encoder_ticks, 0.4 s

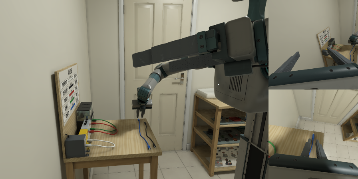R joints 49 66 -81 123 -138 108 150, 418 -506 910, -1 -60 -80, -100 1 0, 22. L joints 28 43 26 136 -90 84 -7, 513 299 1349, 69 -68 -23, -72 -68 -16, 128. Torso joints 830. Base. Camera 613 656 1380, -13 -96 -23, -99 13 0
2610,2794,1129,3450,480,3281,3749,22,2369,2540,2343,3597,1025,3000,1973,128,830,0,0,2048

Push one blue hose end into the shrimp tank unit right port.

2600,2806,1126,3432,469,3253,3737,22,2369,2540,2343,3598,1025,3000,1974,128,830,0,0,2048
